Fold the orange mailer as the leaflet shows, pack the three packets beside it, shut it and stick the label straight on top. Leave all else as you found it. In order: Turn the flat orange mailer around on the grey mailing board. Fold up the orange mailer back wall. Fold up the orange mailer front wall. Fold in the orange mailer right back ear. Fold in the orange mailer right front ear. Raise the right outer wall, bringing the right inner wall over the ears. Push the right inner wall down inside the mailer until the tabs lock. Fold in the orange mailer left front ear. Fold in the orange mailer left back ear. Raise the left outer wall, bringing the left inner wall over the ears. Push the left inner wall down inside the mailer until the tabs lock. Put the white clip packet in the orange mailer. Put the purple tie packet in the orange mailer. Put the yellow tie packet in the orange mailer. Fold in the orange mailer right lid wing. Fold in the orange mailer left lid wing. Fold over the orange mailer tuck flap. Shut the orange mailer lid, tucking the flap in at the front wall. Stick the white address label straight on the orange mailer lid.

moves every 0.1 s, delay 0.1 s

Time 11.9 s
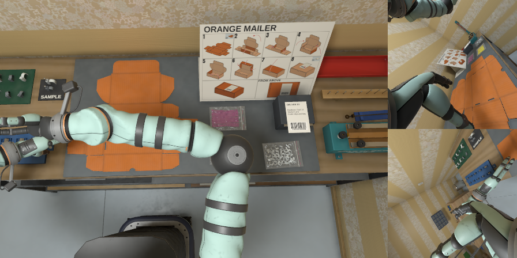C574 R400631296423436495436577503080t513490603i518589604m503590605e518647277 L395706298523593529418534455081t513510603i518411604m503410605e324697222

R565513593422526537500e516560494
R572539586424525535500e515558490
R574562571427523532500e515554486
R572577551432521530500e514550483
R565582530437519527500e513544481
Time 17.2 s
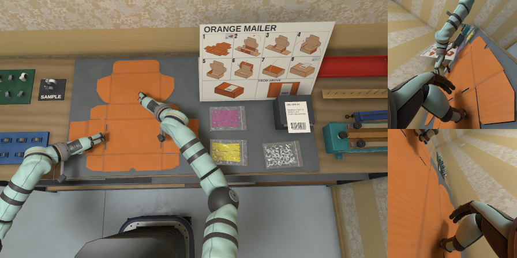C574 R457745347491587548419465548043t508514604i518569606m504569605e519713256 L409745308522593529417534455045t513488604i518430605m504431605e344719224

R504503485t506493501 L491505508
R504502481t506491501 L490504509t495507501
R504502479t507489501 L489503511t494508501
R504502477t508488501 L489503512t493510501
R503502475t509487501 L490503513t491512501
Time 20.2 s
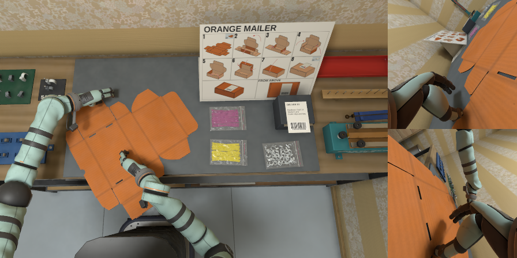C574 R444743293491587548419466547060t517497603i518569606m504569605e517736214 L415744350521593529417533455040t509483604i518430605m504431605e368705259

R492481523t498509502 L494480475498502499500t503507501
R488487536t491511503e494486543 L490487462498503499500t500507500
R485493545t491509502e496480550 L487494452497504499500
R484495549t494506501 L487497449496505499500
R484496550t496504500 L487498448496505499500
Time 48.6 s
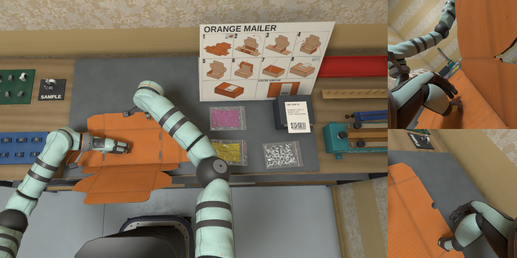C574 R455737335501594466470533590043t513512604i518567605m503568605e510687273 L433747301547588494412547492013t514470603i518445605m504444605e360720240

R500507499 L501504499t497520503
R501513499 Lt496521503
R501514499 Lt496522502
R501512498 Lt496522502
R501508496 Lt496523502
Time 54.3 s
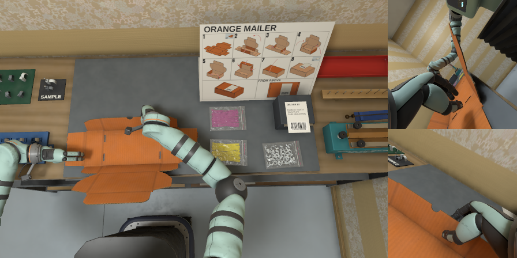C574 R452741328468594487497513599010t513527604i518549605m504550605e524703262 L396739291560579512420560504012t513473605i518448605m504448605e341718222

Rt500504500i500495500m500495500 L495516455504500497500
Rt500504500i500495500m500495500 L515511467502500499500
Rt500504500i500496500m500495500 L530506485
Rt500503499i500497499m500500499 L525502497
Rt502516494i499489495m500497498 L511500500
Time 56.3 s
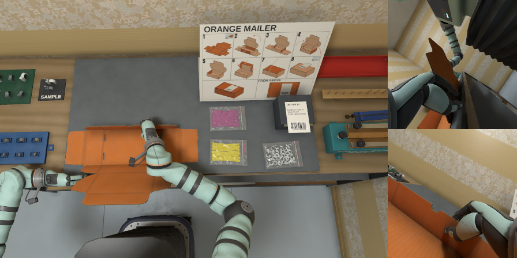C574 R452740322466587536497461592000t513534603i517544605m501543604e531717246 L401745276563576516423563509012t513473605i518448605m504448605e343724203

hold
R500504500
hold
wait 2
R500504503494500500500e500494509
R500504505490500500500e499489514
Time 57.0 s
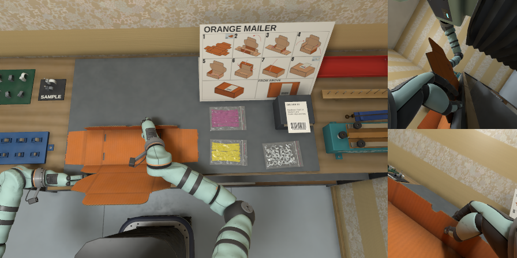C574 R452740322466587535497462592000t513534603i518543606m503543604e531718246 L401745276563576516423563509012t513473605i518448605m504448605e343724203

R500504504492500499500t502528485e498493509 L500499501
R500504501
R500504500499500500500
hold
hold
L499497510500501500500
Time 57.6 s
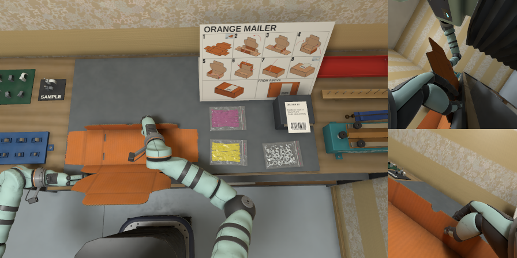C574 R452740323466590527497470595000t513534603i518543606m503542604e531714250 L401746276563576516423563509012t513473605i518448605m504448605e343724204

L498496520500502500500
L500495524499502500500
L502494524497501501500
L506492523492499502500
L510491521487499503500
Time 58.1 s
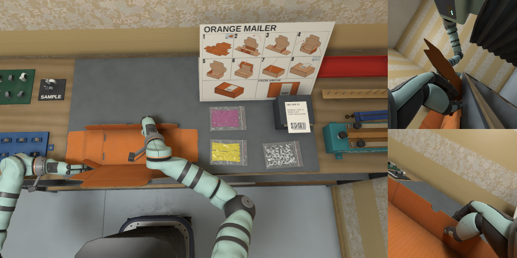C574 R452740323466590527497470595000t513534604i518543606m503542604e531714250 L401744286564576513423563509012t513473605i518448605m504448605e344722215

L515493518486500504500
L520496514486500504500
L523497509486503506500m499500500
L523497505487508508500
L523499501489510508500
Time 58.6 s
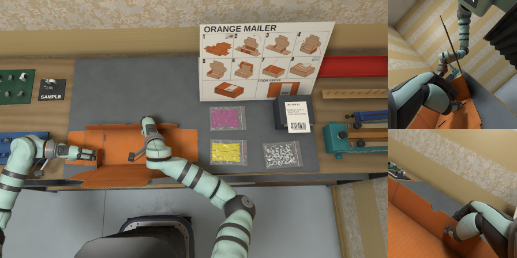C574 R452740323466590527497470595000t513534604i518543606m503542604e531714250 L410741294557581491418557495011t513473605i518448605m504449605e346717231

L523500496491509507500m500499500
L521503490495505504500
L517503488499502501500
L508489498i500498501
L499473513
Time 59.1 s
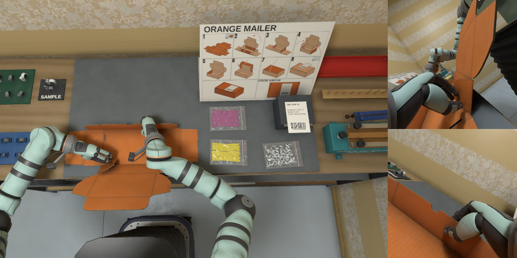C574 R452740323466590527497470595000t513534604i518543606m503542604e531714250 L421743291547584473412548499011t513473605i518450605m503448605e351715239

Rm501488493 L490463523501499501500
L483460529502497503500
L475471537504495505500
L468485544506494507500i500501500
L467494548507494507500
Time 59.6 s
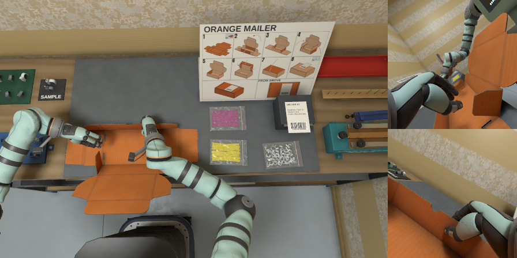C574 R452740323466590527497470595000t513534604i518543606m504542604e531714250 L414726305544587478410544497012t513473605i518448606m503448605e349704249

L470502548506495506500
L479516538503497504500
L488530526
L495536511501499501500
L499534498
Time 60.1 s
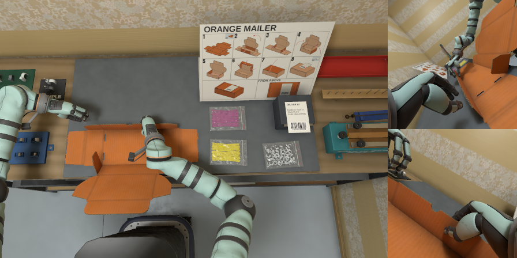C574 R452740323466590527497470595000t513534604i518543606m505542604e531714250 L400732327538591487408538494012t513473605i518449606m503448605e360693263

L500522486
L501509477501500501500
L504503474503500501500
L508502474504500501500
L513502477506500501500
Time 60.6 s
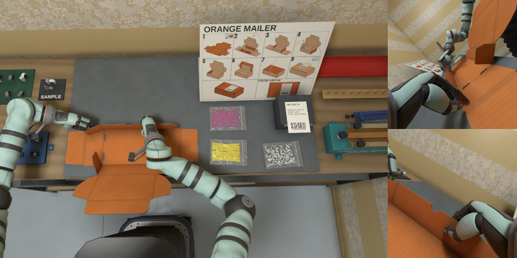C574 R452740323466590527497470595000t513534604i518543606m505542604e531714250 L400743320537592490407536494012t513473605i517449606m503448605e355702255

L518501481507500502500
L522501486507499502500
L524501490507496501500
L526501496507492501500
Rt501528486 L526500502506490500500
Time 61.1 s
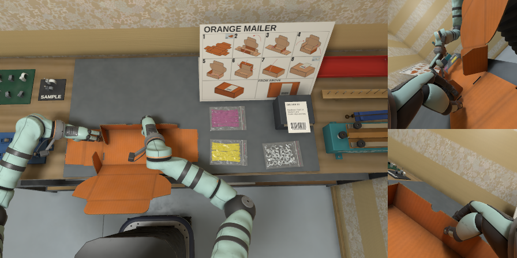C574 R452740323466590527497470595000t513534604i518543606m505542604e531714250 L410744311533594503406534495011t513473605i518449606m503449605e350710243

L523498508504493500500m501499501
L519497513
L511497510
L504498503
hold
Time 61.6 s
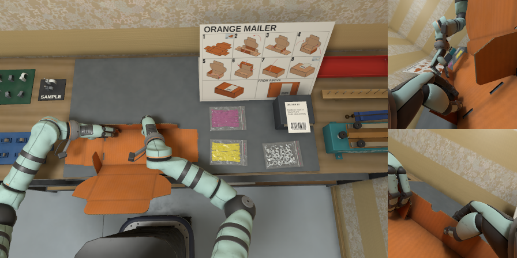C574 R452740323466590527497470595000t513533604i518543606m505542604e531714250 L421744315532594512406533488012t513473605i518449606m504448606e355713244

hold
Lm499500500
L499491495t500505500i500495500m499495499
L498478487t500511500i500489500m499488499
L492468484497497499500t500515500i500485500m500483499
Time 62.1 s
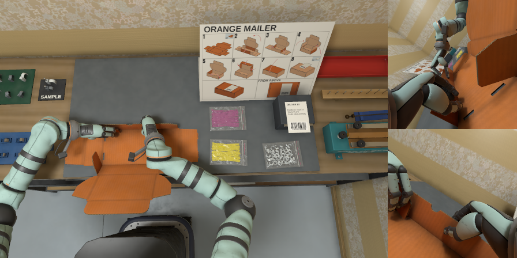C574 R452740323466590527497470595000t513533604i518543606m505542604e531714250 L421742315532594512406533488013t513474605i518448606m503447605e354713244

L482463485493492497500t500517500i500483500m500480499
L472470488487487494500t500518500i500482500m500480499
L465485492482483492500m500489500
L462496496480481491500m500496501
L462501497480480491500m500501501
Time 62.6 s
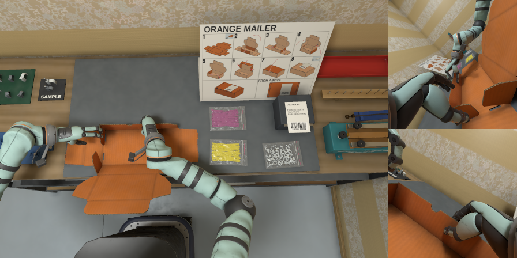C574 R452740323466590527497470595000t513533604i518543606m505542604e531714250 L410728307538593502414536465063t513497605i518423606m503421604e340707237

R500502499502500500500 L462503496480479492500
R500497497505500500500 L462503496479479492500
R500492495507500500500 L463503496479480492500
R500488494508500500500 L463502496480480492500
R501486494509500500500 L463503494480480492500
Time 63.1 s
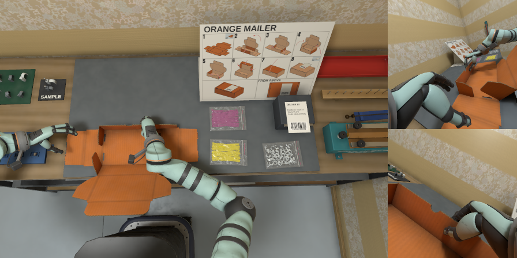C574 R452739323466588532496464593000t513533604i518543605m505542604e532716248 L389729305555582485442525423066t513500605i518421606m503421605e329703225

R501487493510500500500 L463505494480480491500
R501488493510500500500 L470515496482483491500
R501489492510500501500 L482529497487488490500
R501491494508500501500 L493535498492494490500
R501496497504500500500e501500498 L502531499496498493500
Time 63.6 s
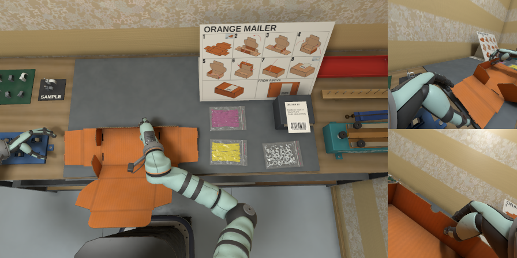C574 R452732320466581548496448586000t513533604i518543605m505542604e533719243 L372737303574564481474502404066t513500605i518421606m503421605e325702217

Rt502529485m500488492e501498501 L509521499499499496500
L513508500500500499500
L515500499
R501498499 L516498499
R501502501498500500500 L512498499
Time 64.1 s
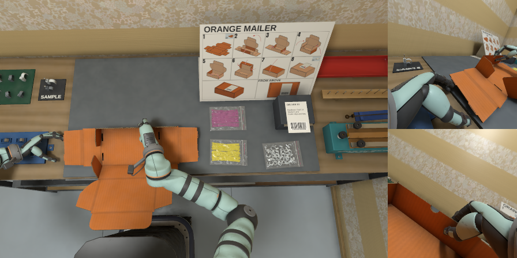C574 R452731319466579550496446584000t513533604i518543605m503542604e534719242 L376746303579557480475500403066t513500605i518421606m503421605e330708218

R501508505492500500500
R500512508488500500500 L502498500
R500513508487500500500 Li500500499
R501514506488500500500
R501514505490500500500 Li501500499
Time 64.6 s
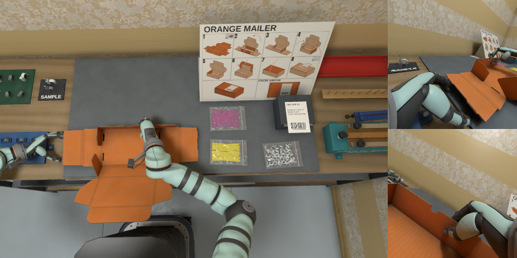C574 R452737322466586537496460591000t513533604i518543605m503542604e532717246 L379746303579558480475500403066t513500605i517421606m503421605e331709218

R501511503492501500500
Li501500500
hold
L501499500
Li500500501
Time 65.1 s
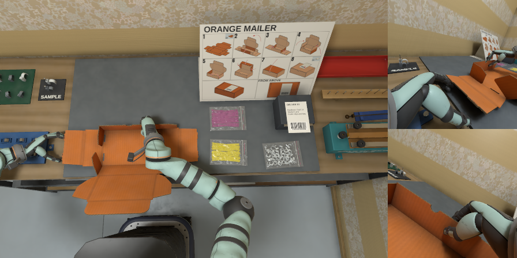C574 R452740323466590527497470595000t513533604i518543605m503542604e531715249 L379746303579558480475500403066t513500605i518421605m503421605e331709218

hold
hold
L502498500
Li500501500
hold
hold
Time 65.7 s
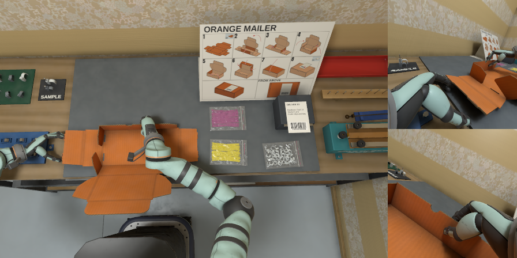C574 R452740323466590527497470595000t513533604i518543605m503542604e531715249 L379746303579558480475500403066t513500605i518421606m503421605e331709218

L504490495500498500500
L508482490501497499500
L511479486504498497500
L515480484508498496500
L520485483511498495500
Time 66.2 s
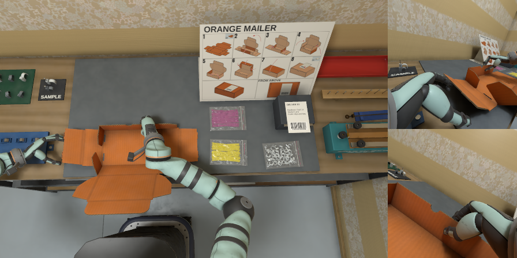C574 R452740323466590527497471596000t513533604i518543605m503542604e531715249 L383739299581556486479505402066t513500605i517422605m503421605e328707213

L524490482512497495500
L524494483514495495500i501500500
L522498484515493494500
L519501486514492493500
L516503487514491494500
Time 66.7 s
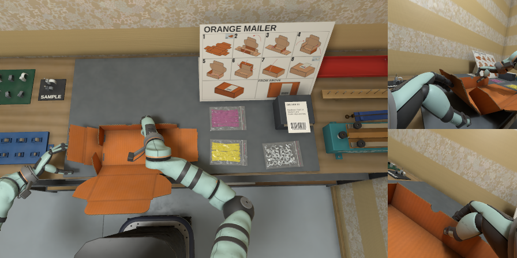C574 R452740323466590527497471596000t513533604i518543605m503542604e531715249 L394736290587549508491531405066t513500605i518421605m503421605e334717197

L515504488515491494500
L516504489515491494500
L516504489514490494500i501501500
L516504489514490493500
L520504491511490493500e554511483
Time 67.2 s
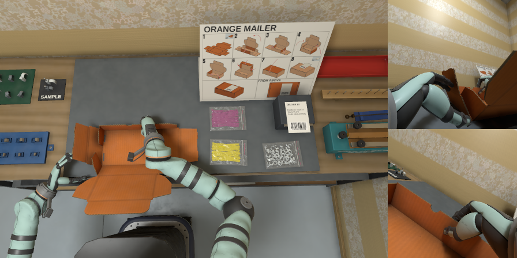C574 R452740323466590527497470595000t513533604i518543605m503542604e531715249 L402738285588532536513556418066t513500605i518421605m503421605e360732180

R501504500500500500500e501498502 L525502494507490493500e549506487
R501504501496500499500 L525499499503491493500e543503492
R501504501491500499500 L522495504500492494500
R501504501489500500500 L516492509498495495500
R501504501489500500500 L511490512498499496500i500501500
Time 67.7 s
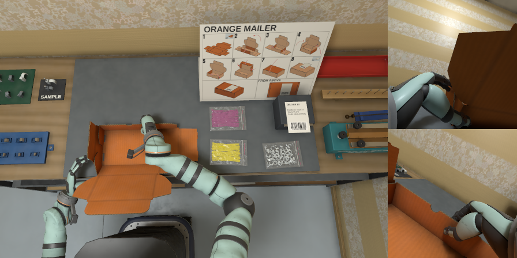C574 R452740323466592519497479598000t513533604i518543605m503542604e530713252 L414737285583518553534559427066t513500605i518422605m503421605e387735174

R501504501489500499500 L507489513502503496500
R501504501489500499500 L507490513505507497500
R501504500489500499500 L508493513502511500500
R501504499489500499500 L508495512495512504500
L509498510489511506500t500498500
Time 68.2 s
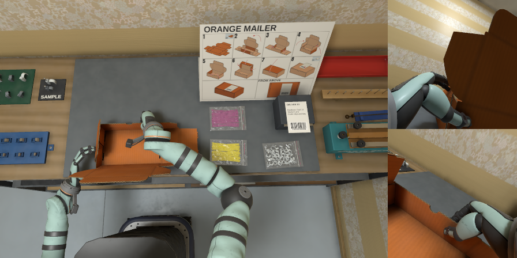C574 R452740324467594499496499600000t513533604i518542605m503542604e528708257 L417733291589514544529559424068t513502605i518422605m503420605e384737183

L509501509486510506500t500497500
R501504498499500500500 L507503507484508506500i499499500m500504501
L505503506484507507500t500496500e429473536
L501502503491510509500t501496500m499504501e445474533
L497501500498513510500t501496500
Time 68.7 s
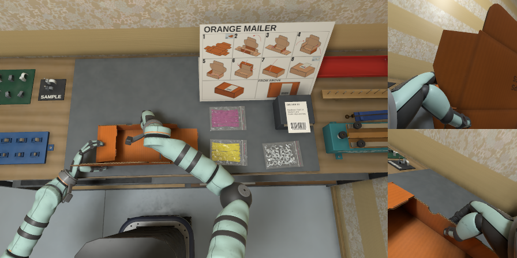C574 R452740324467594496496503600000t513532604i518541605m503542603e528707258 L420734295591533524509540409068t512501604i517422605m505420605e353730197

L497500498501515511500m498504500
L498500497503515512500m498505500
L498500498504515512500
L498500498505514511500t500501500m498506500
L498499498506514511500
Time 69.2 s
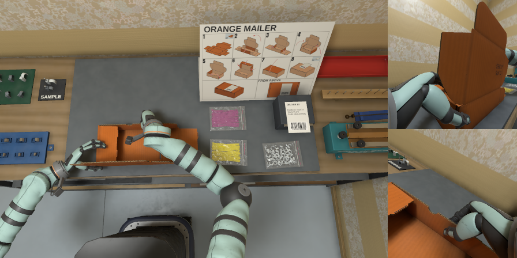C574 R452740324467594496496503600000t513532604i518541605m503542603e528707259 L418735293586550502477543413065t513498604i517421605m504419605e342723207

Ri498480489 L498499498506514511500m499507500
L499499498507513511500t500501500
L499499498508513511500
L499500498508513511500
L500500499509513510500
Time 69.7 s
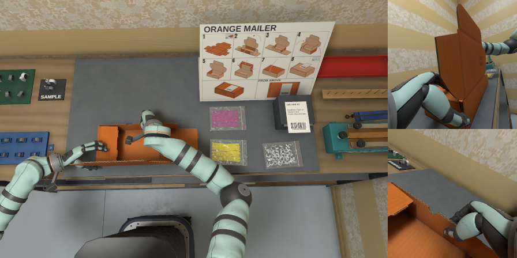C574 R452740324467594495496503600000t513532604i517541605m503542603e528707259 L417735292573567491448547429065t513499604i517421605m503421605e339718216

L501500501510512509500
L502500502511511508500
L503501503513511506500
L504501505513512503500
L504502508509514500500
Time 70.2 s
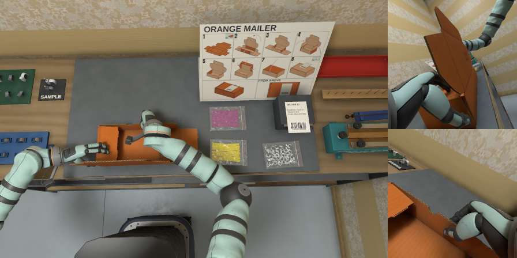C574 R452740324467594496496503600000t513532604i517542605m503542603e528707259 L417737293561579492428552454064t513499604i517421605m503424605e339716223

L505502509504515498500m501500500
L506502510501516496500
L506501509499516495500m500499500
L504500505498510497500m500499501
L501499501499503500500m500499501
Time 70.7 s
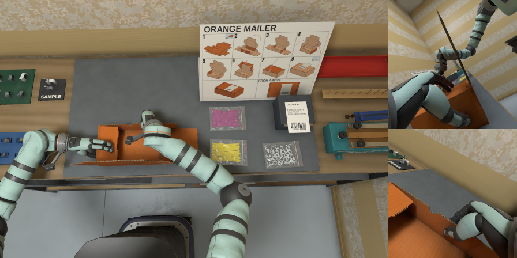C574 R452740324467594495496503600000t513532604i517542605m503542603e528707259 L419738298563575479422559479064t513500604i517421605m504424605e348715236

Lm500499500
Lm500499500
hold
hold
L501500499
L501501499m499500500
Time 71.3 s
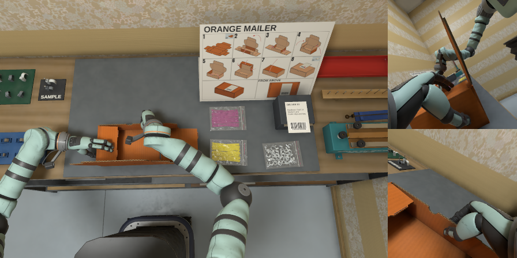C574 R452740324467594495496503600000t513532604i517542605m503542603e528707259 L419738298562575478422559479066t513499604i517421605m504421605e349714238

Lm499501500
hold
hold
Lt500493500i500506500m500499500
Lm500499500
Lt500493500i500505500
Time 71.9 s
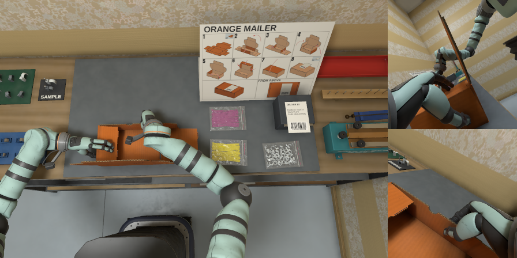C574 R452740324467594495496503600000t513532604i517542605m503542603e528707259 L419738298562575478422559479064t513498604i517423605m503421605e349715238

Lt500499500i500505500
Lt500491500i500505500m500503500
hold
Rt502530484 Lm500503500
Lt500491500i500504500
L502500500498501503500
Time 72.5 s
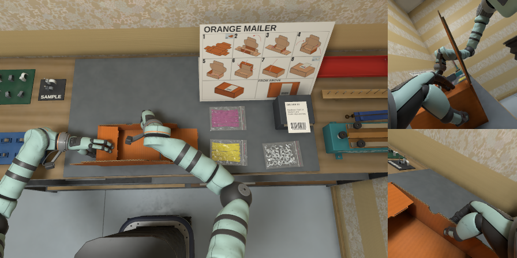C574 R452740324467594495496503600000t513532604i517542605m503542603e528707259 L419738298562575478422559479057t513495604i517428605m503421605e349715238

L503501501494503507500
R501504498 L503503502491504509500
L503504502491504510500i500502500
L503503502491504510500
L502503501491504510500m500501500
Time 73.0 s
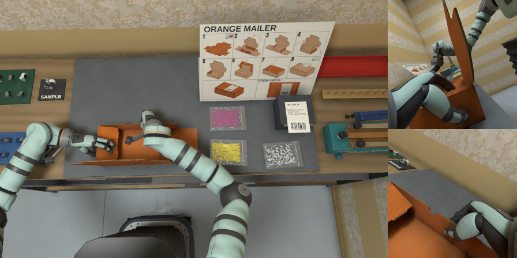C574 R452740324467594496496503600000t512532604i517542605m503542603e528707259 L419740298552579466414547478053t514492604i518431605m504422605e350710244

L501504500492504509500t499492500i500504500m500504500
L501504500492504508500
L501503500492505508500i500504500m500505500
L500502499492505507500t498494500i500504500
L499503499493504506500t498494499i500504500m500504500
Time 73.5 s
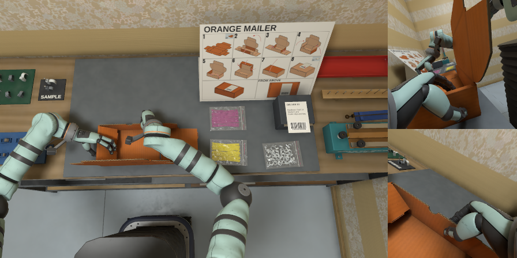C574 R452740324467594496496503600000t512532604i517542605m503542603e528707258 L419742298536579450407529479046t514488605i518433605m504425605e353704252

L499503499493504506500i500505500m500504500
L499502498494504506500t499494499i500506499m500505500
L499501498495504506500t500493499i500507499m500505500
L499501498495505505500t500492499i500507499m500505500
L499501499495505505500t500492499i500507499m500504499
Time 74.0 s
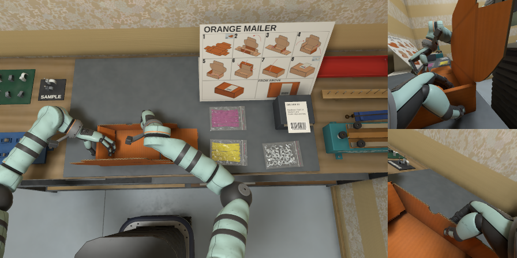C574 R452740324467594495496503600000t512532604i517542605m503542603e528707258 L418743298523575438403516483035t513482604i518438605m504430605e358701257

L499500499496505505500t500491498i500508499m500505499
L499500498497505505500t500491498i500509498m500505499e512498506
L498500498498504505500t500491498i500509498m500503500
Rt503530484m501489494 L498500499498504505500t500490498i499509498m500503500
L499498499498505505500t500490498i499509498m500503500
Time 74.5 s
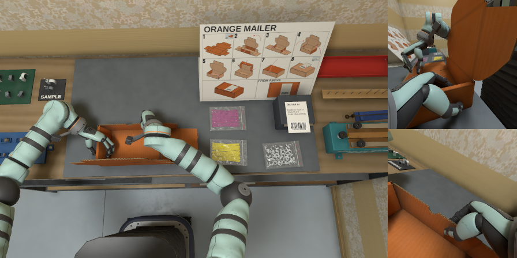C574 R452740324467594495496503600000t512532604i517542605m503542603e528707259 L416744297511572431401506491022t513475603i518443604m504437604e363699261

L500497499499504504500t500490498i500511498m500503500
L500497499500503504500t501489497i500512497m500503500
L500496498500504503500t501487496i500514496m500505499
L500497498500503502500t502485495i499516496
Lt502484494i500516495m500506498
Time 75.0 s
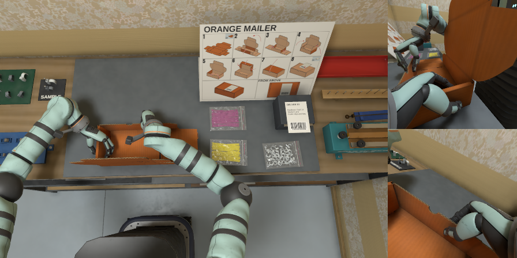C574 R452740324467594495496504600000t513532604i517542605m504542603e528707259 L416743297500571429400499498018t513472603i517444605m504440604e367696264

Lt502482494i500517495
Lt502481493i500517494
Lt502481492i499517494
Lt503479491i499519493m500506499
Lt503478491
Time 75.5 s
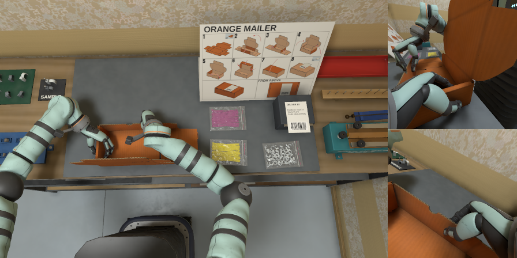C574 R452740324467594495496504600000t513532604i517542605m504542603e528707259 L416743297499571429400498499014t513471603i518446605m504442604e367696264

Lt503477490i499519493m500505499
Lt503476489i499519493m500505499
Lt503475488i498519492m500504499
Lt502475488m500504499
Lt501474487i493518491m500504499
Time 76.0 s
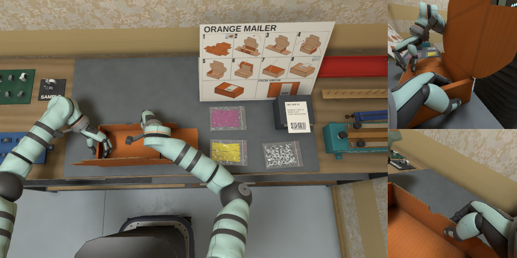C574 R452740324467594495496504600000t513533604i517542605m504542603e528707259 L415743297499571429400498499005t516468603i523452604m504449603e367696264

Lt500472485i491518491
hold
Rt501521491i499487494m501493496
Rt500505498i500497499m500498499 L501503500t502477489i498517493
Rt500499500i500501500m500501500 L501506500499500500500t502481491i499514494m500501499e512505500
